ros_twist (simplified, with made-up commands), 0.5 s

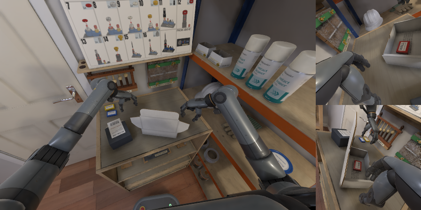R 482 -223 156, -12 14 -98, 65 76 3, 44, tips 17 16 123, 26 77 124, 6 77 124, -13 40 67. L 639 117 114, -10 -3 -99, -53 85 3, 78, tips 17 1 123, 28 -94 124, 6 -94 124, -13 -40 67. Base. Head -7 47. Camera 129 -9 654, 68 -8 -73, -12 -99 0

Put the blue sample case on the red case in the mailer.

right_twist: {linear: {x: 0.000, y: 0.000, z: 0.000}, angular: {x: 0.00, y: 0.00, z: 0.00}}
right_gripper: {position: 0.044}
right_thumb: {thumb_x: 0.000, thumb_y: 0.000, thumb_z: 0.000}
right_index: {index_x: 0.000, index_y: 0.000, index_z: 0.000}
right_middle: {middle_x: 0.000, middle_y: 0.000, middle_z: 0.000}
right_ring: {ring_x: 0.000, ring_y: 0.000, ring_z: 0.000}
left_twist: {linear: {x: 0.030, y: 0.143, z: -0.035}, angular: {x: 0.04, y: -0.03, z: 1.31}}
left_gripper: {position: 0.078}
left_thumb: {thumb_x: 0.000, thumb_y: 0.000, thumb_z: 0.000}
left_index: {index_x: 0.000, index_y: 0.000, index_z: 0.000}
left_middle: {middle_x: 0.000, middle_y: 0.000, middle_z: 0.000}
left_ring: {ring_x: 0.000, ring_y: 0.000, ring_z: 0.000}
cmd_vel: {linear: {x: 0.000, y: 0.000}, angular: {z: 0.000}}
head: {pan: 0.00, tilt: 0.00}
